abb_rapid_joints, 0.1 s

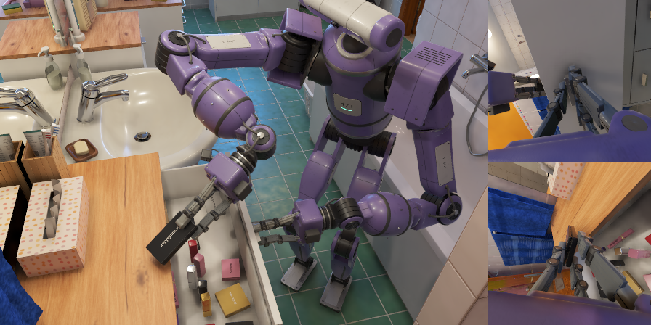R joints 123 63 -96 119 30 -87 17, 711 -131 237, 87 -25 -42, -42 8 -91, 16. L joints 29 30 -23 123 -142 21 -101, 549 -42 96, 69 -73 -4, -3 3 -100, 10. Torso joints 411. Camera 1170 296 948, -64 -39 -66, -52 85 0
T_ROB_R: MoveAbsJ [122.6,63.3,-96.3,118.5,30.2,-87.2,17.4], vmax, fine, tool0;
T_ROB_R: g_MoveTo 16.5;
T_ROB_L: MoveAbsJ [28.8,29.5,-22.6,122.7,-142.5,21.4,-100.6], vmax, fine, tool0;
T_ROB_L: g_MoveTo 9.9;
Set_torso [410.7];

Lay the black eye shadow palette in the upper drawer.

T_ROB_R: MoveAbsJ [124.3,69.6,-94.5,121.7,36.9,-78.8,9.7], vmax, fine, tool0;
T_ROB_R: g_MoveTo 12.8;
T_ROB_L: MoveAbsJ [28.9,29.1,-22.1,123.0,-143.3,23.5,-100.3], vmax, fine, tool0;
T_ROB_L: g_MoveTo 0.0;
